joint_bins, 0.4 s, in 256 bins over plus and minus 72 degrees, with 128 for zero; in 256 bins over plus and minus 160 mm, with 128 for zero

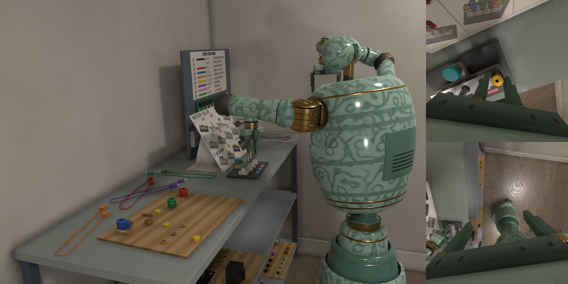R joints 139 50 -95 107 -108 135 -135, 408 -236 332, 0 0 -100, -57 -82 0, 110. L joints 109 33 -108 98 122 -90 91, 510 147 65, 1 -1 -100, 2 -100 1, 30. Torso joints 286. Base. Camera -852 1180 537, 83 -50 -23, -53 -85 -6

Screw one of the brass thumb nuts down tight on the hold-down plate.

128 128 128 128 128 128 128 255 128 128 127 128 128 128 133 70 128 128 128 128
